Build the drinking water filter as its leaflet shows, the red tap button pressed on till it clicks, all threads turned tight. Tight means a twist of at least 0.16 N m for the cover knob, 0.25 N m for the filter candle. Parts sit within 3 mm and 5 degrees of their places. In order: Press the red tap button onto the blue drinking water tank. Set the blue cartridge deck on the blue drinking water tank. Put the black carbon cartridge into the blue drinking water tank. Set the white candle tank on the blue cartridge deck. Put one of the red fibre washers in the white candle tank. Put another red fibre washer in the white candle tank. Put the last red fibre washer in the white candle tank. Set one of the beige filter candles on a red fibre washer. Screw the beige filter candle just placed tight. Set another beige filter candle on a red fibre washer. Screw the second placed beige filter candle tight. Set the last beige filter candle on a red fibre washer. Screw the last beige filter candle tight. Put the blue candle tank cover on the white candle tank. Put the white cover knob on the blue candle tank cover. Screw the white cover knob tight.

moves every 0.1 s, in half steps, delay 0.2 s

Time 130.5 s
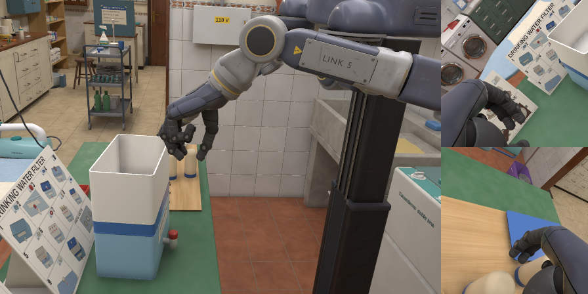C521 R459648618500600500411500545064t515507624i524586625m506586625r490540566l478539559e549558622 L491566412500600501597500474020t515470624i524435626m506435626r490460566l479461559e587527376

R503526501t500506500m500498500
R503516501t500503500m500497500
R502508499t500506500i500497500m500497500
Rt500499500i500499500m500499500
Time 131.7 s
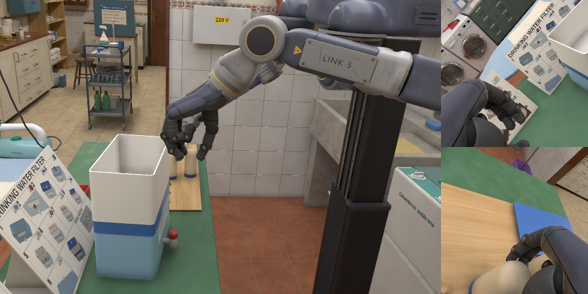C521 R459657618500600500411500545046t515515624i524576626m506576626r490540566l478539559e549564619 L491566412500600501597500474020t515470624i524435626m506435626r490460566l479461559e587527376

Rt501514497m500493498r500500497
Rt501516497i499490499m499490498r500500497l501501498
Rl501501498
Rr500500497l500500498
Rt501517497m500491498l500500498
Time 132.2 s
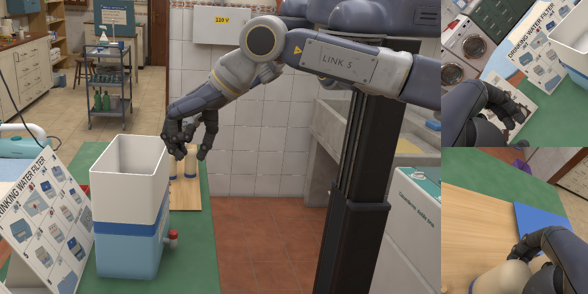C521 R459658618500600500411500545042t515519624i524575625m506576625r490540562l479539556e549564619 L491566412500600501597500474020t515470624i524435626m506435626r490460566l479461559e587527376

R503490501i499492498r500501497l500500498
R503480501
R500458500498498501500r500501498l500501498
R502438499498496501500e502450522
R503416501500492500500e504428528
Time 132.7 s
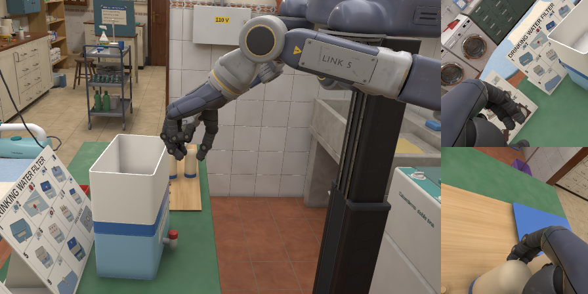C521 R459656618500600501411500545042t515518624i523575625m506576625r490541558l479540553e549563619 L490566412500600501597500474020t515470624i524435626m506435626r490460566l479461559e587527376

R503400501500488500500t500517497r500501499l500501499e502412529
R503392498500486500500e500400526
R502390496500484500500e498386520
R502388499500482500500
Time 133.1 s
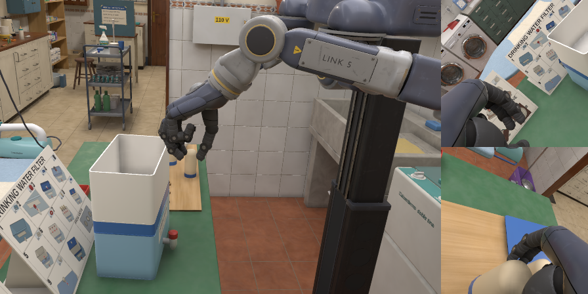C521 R459638618499600500408499540042t515518624i523575625m506576625r490541557l478541551e551549625 L491566412500600501597500474020t515470624i524435626m506435626r490460566l479461559e587527376

R502386499500482500500
R502386499500482500500
R503388498500482500500
R503388498500484500500e532436487
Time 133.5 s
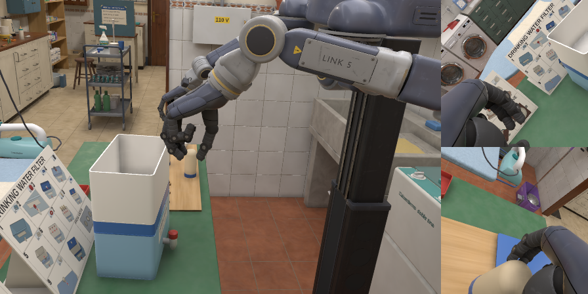C521 R459614618499600501404499528042t514518624i523574625m506576625r490542556l478542550e551523627 L491566412500600501597500474020t515470624i524435626m506435626r490460566l479461559e587527376

R501390494497484499500e547486496
R501408478497482499500e536508501
R498428459498482501500e518514503
R494454430500484500500e497508502
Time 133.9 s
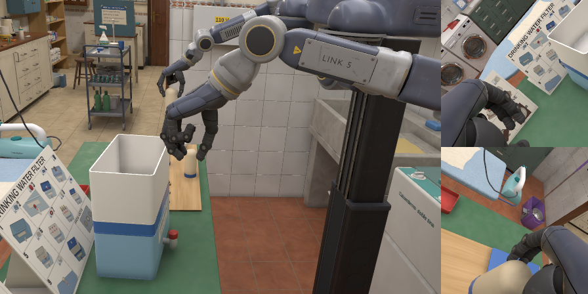C521 R459590617500600501401499515042t514518624i523574625m506576625r490542556l478542550e558509625 L490566412500600501597500474020t515470624i524435626m506435626r490460566l479461559e587527376

R491476407500484500500e479514504
R490488393500484500500e464512503
R490492390500484500500e452496499
R492492389500482500500
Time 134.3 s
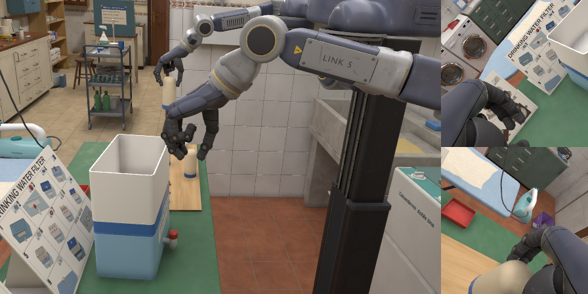C521 R458579603499600500400499502042t514518624i523574625m506576625r490542556l478542550e558511625 L491566413500600501597500474020t515470624i524435626m506435626r490460566l479461559e587527376

R492492389498482501500e441516499
R490492390498484501500e431522496
R490492390500484500500e421506486
R490492390500482500500
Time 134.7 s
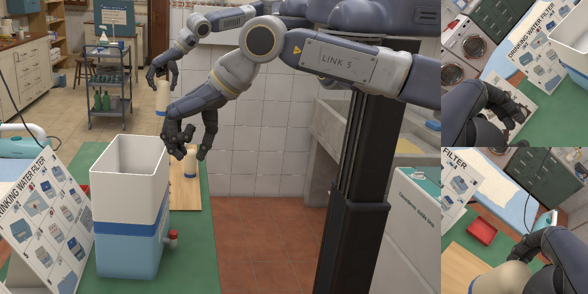C521 R456578578499600500401499489042t514518624i523574625m506576625r490542556l478542550e547512625 L490566412500600501597500474020t515470624i524435626m506435626r490460566l479461559e587526376

R490490390498482501500e415526478
R492492389500484500500
R493492391500484500500
R492492392498482501500
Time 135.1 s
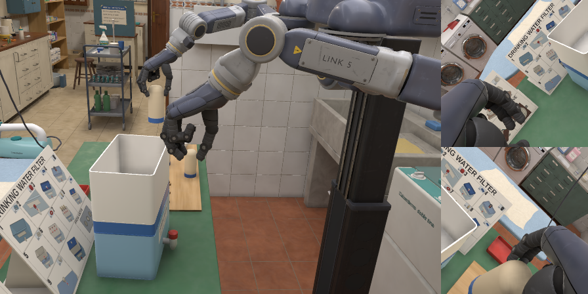C521 R453576554499600500403499476042t514518624i523574625m506576625r490542556l478542550e529515622 L490566412500600501597500474020t515470624i524435626m506435626r490460566l479461559e587526376

R490492390498482501500e416494441
R490492390500484500500
R492490392500484500500
R493490391498484501500e430502426
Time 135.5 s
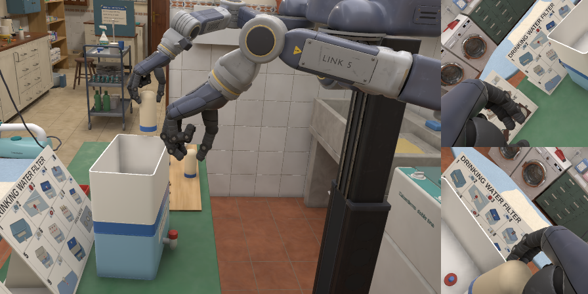C521 R451575530499600500407499463042t514518624i523574625m506576625r490542556l478542550e510516611 L491566412500600501597500474020t515470624i524435626m506435626r490460566l479461559e588527376

R492492392498484501500e437500422
R492492392501482502500e443500416
R493494394501482502500e449502411
R492500401498484501500e458512418
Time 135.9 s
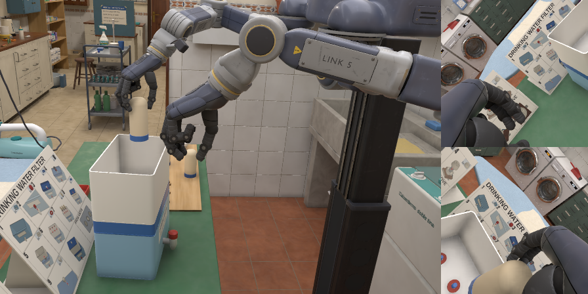C521 R449574505500600500412500452042t514518624i523574625m506576625r490542556l478542550e494516594 L490566412500600501597500474020t515470624i524435626m506435626r490460566l479461559e588526376

R494512414498484501500e468518430
R496540441498482501500e478530450
R499568468498484501500e487546475
R499586491498484501500e493554493
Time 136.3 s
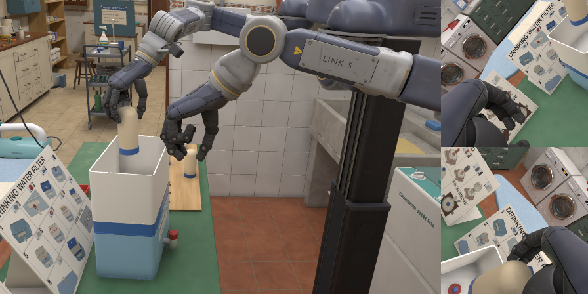C521 R447575483500600500419500441042t514518624i523574625m506576625r490542556l478542550e485518576 L491566412500600501597500474020t515470624i524435626m506435626r490460566l479461559e588526376

R501588502498486501500e495552496
R503568505498490501500
R503544505500492500500
R502518503
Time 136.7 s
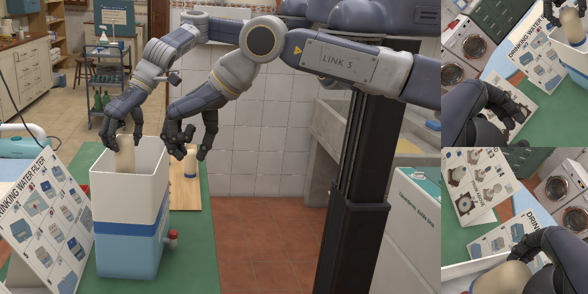C521 R446593478500600500427500431042t514518624i523574625m506576625r490542556l478542550e483528572 L491566412500600501597500474020t515470624i524435626m506435626r490460566l479461559e588526376

hold
hold
R502498503
R502500503t502518497r499501500
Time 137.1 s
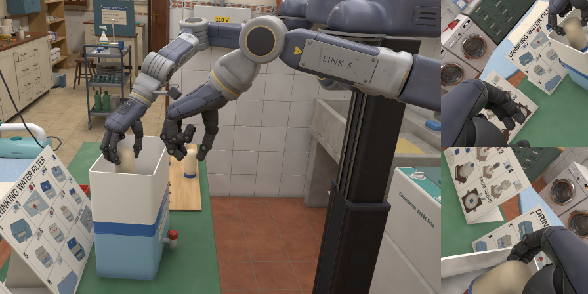C521 R446599478500600500430500429042t514518624i523574625m506576625r490542556l478542550e483532572 L491566412500600501597500474020t515470624i524435626m506435626r490460566l479461559e588527376

R502508503
R503516505
R503526505
R501532506
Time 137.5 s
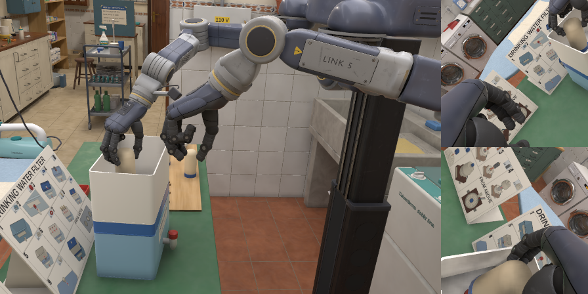C521 R446600478500600500430500429042t515518624i523574625m506576625r490543556l478542550e483533572 L491566412500600501597500474020t515470624i524435626m506435626r490460566l479461559e588527376

R502532503e501516497
R503530505e501514497
R502524503e501512497
R502518503
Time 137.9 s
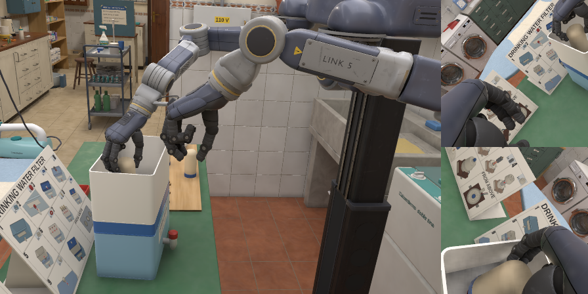C521 R446607478500600500430500429042t515518624i523574625m506576625r490543556l478542550e483537572 L491566412500600501597500474020t515470624i524435626m506435626r490460566l479461559e588527376

R504514502
R504510502
hold
hold
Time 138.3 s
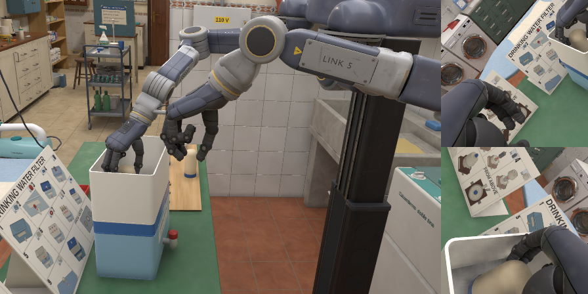C521 R446612479500600500430500429042t515518624i523574625m506576625r490543556l478542550e483539571 L491566412500600501597500474020t515470624i524435626m506435626r490460566l479461559e588527376

hold
R502502503500538500500e500524486
R500502504500576500500
R499500503500594500500e493528440
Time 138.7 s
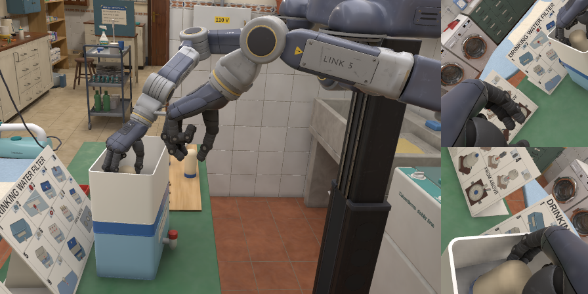C521 R446612478500600500430500429042t515518624i523574625m506575625r490543556l478542550e483540571 L491566412500600501597500474020t515470624i524435626m506435626r490460566l479461559e588527376

R499500503500600500500
R502500503500604500500e496520406
R502500503501604502500
R502500503501602502500e508514396
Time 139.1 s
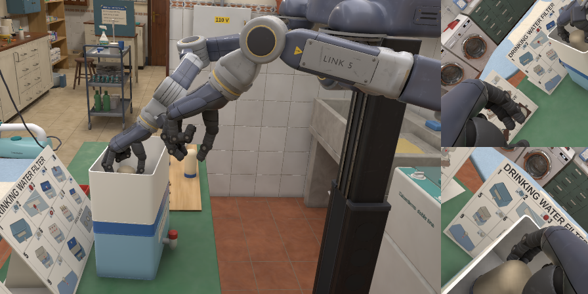C521 R446612478500600500401500486042t515518624i524574625m506575625r490543556l478542550e482546560 L491566412500600501597500474020t515470624i524435626m506435626r490460566l479461559e588527376

R502498503500602500500
R502498503500602500500
R502498503500598500500e529500399
R505498504500570500500
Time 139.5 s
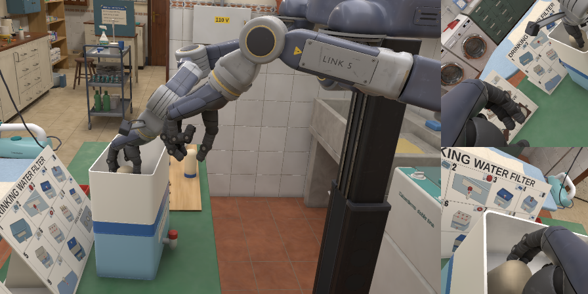C521 R446612478500600499420500560042t515518624i524574625m506575625r490543556l478542550e484550539 L491566412500600501597500474020t515470624i524435626m506435626r490460566l479461559e587527376

R505498504500532500500
hold
hold
Rt500517497i500493500m500492498
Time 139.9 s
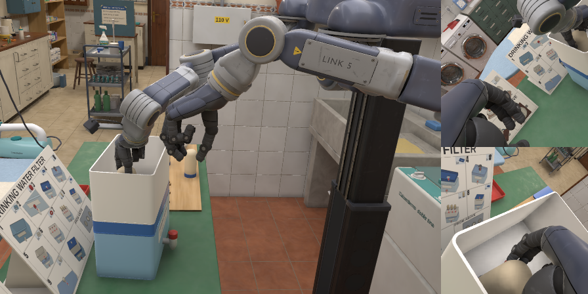C521 R446612479500600500461500592042t515518624i524574625m506576625r490543556l478542550e489550524 L490566412500600501597500474020t515470624i524435626m506435626r490460566l479461559e587526376

R502500503500498500500t500508499i500497500m500496499
R502500503500496500500t500499500i499500500m500501500
R502500503500494500500t500498500i499502499m500502500
R502500503500486500500t500498500i500503500m500503500
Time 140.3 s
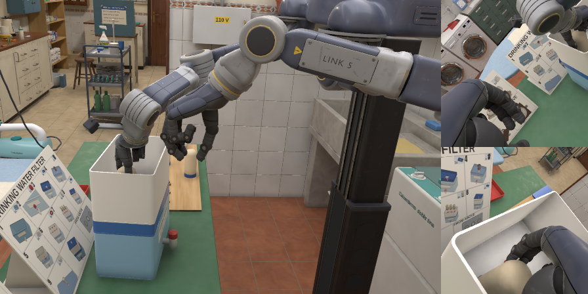C521 R446612479500600500461500592042t515518624i524574625m506576625r490543556l478542550e489550524 L491566412500600501597500474020t515470624i524435626m506435626r490460566l479461559e588526376

R501500502500452500500t500497500i500504500m500504500
R501498502498418501500t499496500i500504500r500499502l500499502e474498580
R503498505498402501500t500497500r501497504l500499503
R503498505500396500500m500501500r500498506l501498506e480488600
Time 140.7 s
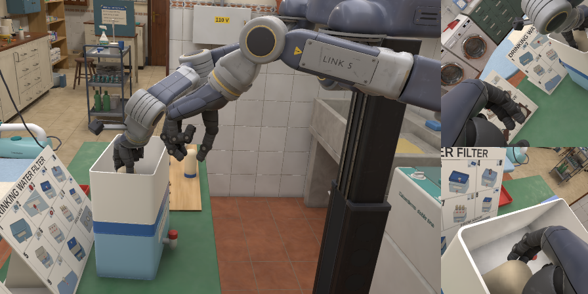C521 R446612478500600500444500583049t515515625i523578625m506579625r490543556l478542550e487550529 L491566412500600501597500474020t515470624i524435626m506435626r490460566l479461559e588526376

R504500502500396500500r500499503l500499504
R503498501500396500500r500500502l500500502e495482598
R503498501500396500500r500500502l500500502
R501498502500398500500e506478586
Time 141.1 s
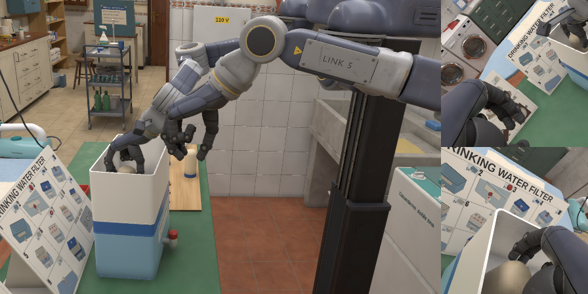C521 R446612479500600500405500530054t515512625i523581625m506581625r490540561l478540555e483548551 L491566412500600501597500474020t515470624i524435626m506435626r490460566l479461559e588527376

R502498503497408499500r500500502e506472567
R501496502497422499500r500500502l501500502e503464543
R499496503497432499500t500504500i500497500m500497500r500500502l501499502
R497496502498458501500t500512500i500488500m500488500
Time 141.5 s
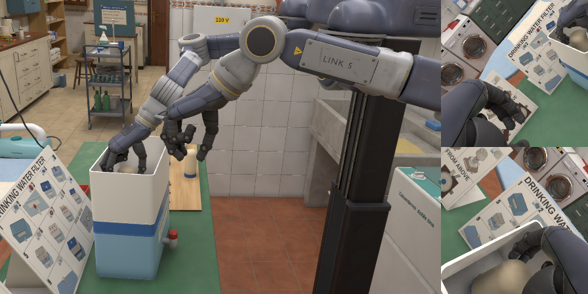C521 R446613479500600501415500447054t515512625i523581625m506581625r490540564l478540558e483543569 L491566412500600501597500474020t515470624i524435626m506435626r490460566l479461559e588527376

R498496501498484501500t500512500m500488500r500500501
Rt500501500i500501500m500501500
R501498502499506498500t500509498i500500499m500501498r500500498l500501498
R504500502499532498500t500516497i499496499m500497498r500500497l501500497
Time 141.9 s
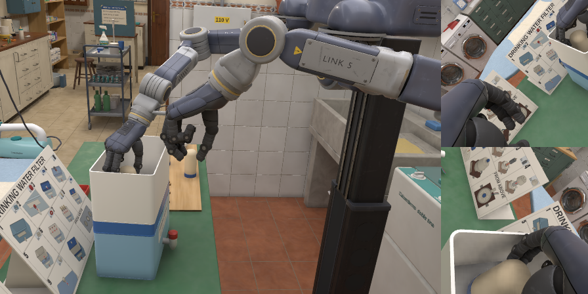C521 R446612479499600500438500422044t515516625i524575626m506575626r490540566l479539560e484540572 L491566412500600501597500474020t515470624i524435626m506435626r490460566l479461559e588526376

R503500501500560500500t501517497i499494499m500494498r500500497l501500497
R501498502500578500500t502517497i499490499m500490498r500500497l501500497
R500498500500592500500t503516497r500500497
R500498500501602502500i499490499r500500497l500500498e492524415
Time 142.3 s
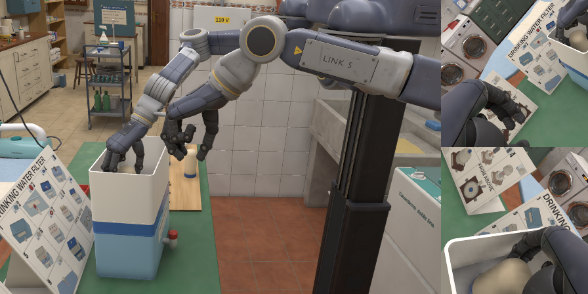C521 R446613479500600500421500438043t514518624i523577625m506577625r490540563l479539557e483541570 L491566412500600501597500474020t515470624i524435626m506435626r490460566l479461559e588526376

R501498502501608502500t503517497r500500497l500500498
R501498502500610500500e502516393
R501498502500610500500t503518496r500501498l500501498
R501498502501608502500
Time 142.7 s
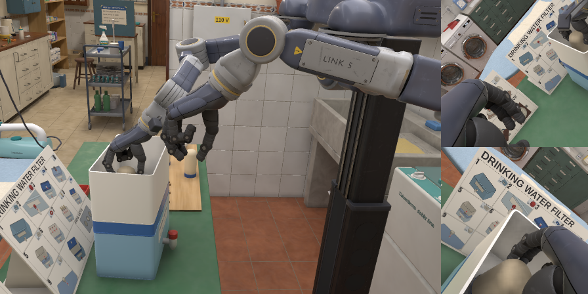C521 R446613479500600500400500508043t515517624i524575625m506575625r490540560l479539554e482547554 L491566412500600501597500474020t515470624i524435626m506435626r490460566l479461559e588527376

R503498501502604499500e527504391
R503498501500596500500t503519497i499492499r500501498l500501499
R503498501500560500500
R504498502500522500500
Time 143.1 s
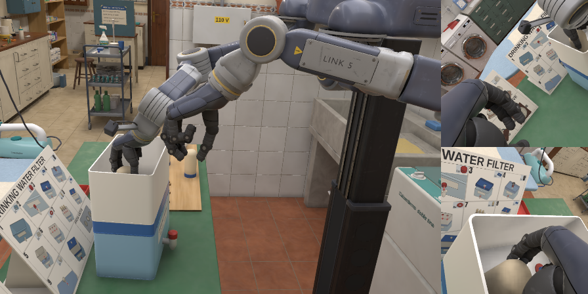C521 R446613479500600500437500578043t514517624i524575625m506575625r490541558l479540552e486550532 L491566412500600501597500474020t515470624i524435626m506435626r490460566l479461559e587526376

Rt504518497i499491498r499502499l500501499
R502498503
hold
hold
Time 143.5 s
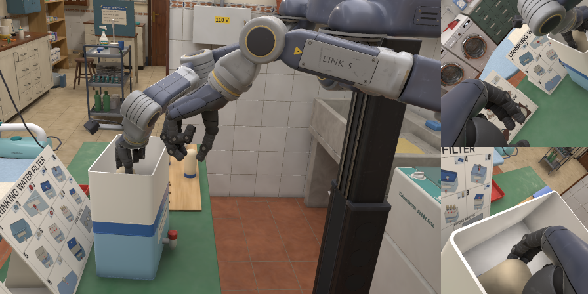C521 R446613479499600500461500592043t515518624i524575626m506575625r490541556l478541551e489550524 L491566412500600501597500474020t515470624i524435626m506435626r490460566l479461559e587526376

R502498503
hold
R501496506
hold
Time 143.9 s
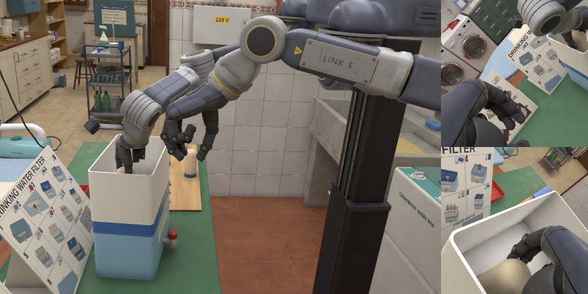C521 R446613479499600500460500592043t516518624i524575625m506575625r490543556l478542551e489550524 L491566412500600501597500474020t515470624i524435626m506435626r490460566l479461559e588526376

hold
R502498503
Rt501510498i499495499m500496499
R502498503500498500500t500501500i500499500m500499500
R502498503500496500500t500499500i500501500m500501500
R502498503500494500500t500498500i500503500m500503500
